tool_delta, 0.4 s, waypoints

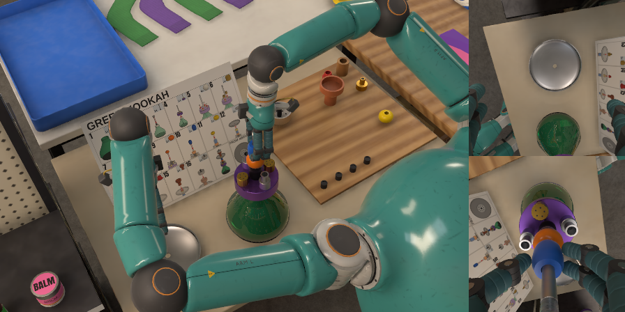R -4 943 824, -12 99 -3, 27 0 -96, 32, tips 0 -26 146, 12 24 146, -12 23 147. L -228 958 690, -1 100 0, -31 0 95, 126, tips 0 75 145, 12 -74 147, -12 -74 147. Base. Camera 1231, -4 76 65, 100 5 0

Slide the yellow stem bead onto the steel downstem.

R499500488500500500513t500492500i500508500m500508500 L500500500 B500500500
